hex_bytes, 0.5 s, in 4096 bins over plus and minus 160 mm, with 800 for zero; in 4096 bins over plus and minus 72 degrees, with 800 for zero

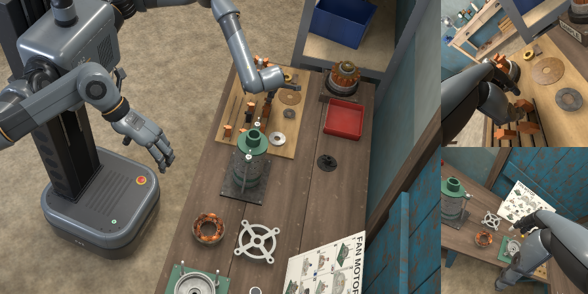R -126 959 700, 0 100 0, 91 0 -41, 96, tips 17 -13 122, 29 106 123, 6 107 125, -18 107 121. L 240 1267 1181, 0 100 0, -4 0 -100, 12, tips 17 -26 124, 25 -66 125, 6 -44 75, -13 -41 66. Base. Camera 2143, 4 80 60, 100 -5 0

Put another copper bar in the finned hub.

8008008008008008000008008008008008008008008008008008008007FC801879800800800FD68017BB8007F6871802800800800800800800800800800
